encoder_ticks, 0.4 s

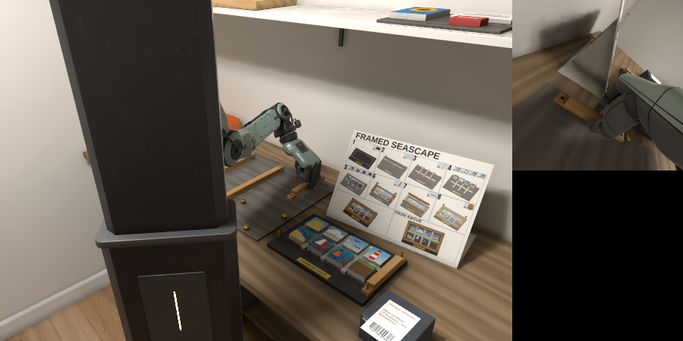R joints 33 21 72 -36 -101 102, 436 -381 69, 1 0 -100, -76 -65 0, 7, tips 19 37 149, 21 73 150, 8 53 77, -14 51 68. Torso joints 776. Base. Camera -776 -137 782, 88 -5 -47, -7 -100 -3
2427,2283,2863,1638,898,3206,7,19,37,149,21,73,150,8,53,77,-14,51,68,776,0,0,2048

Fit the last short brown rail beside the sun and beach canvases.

2447,2191,3057,1622,822,3134,0,20,47,146,23,63,148,8,54,76,-14,52,67,776,0,0,2048
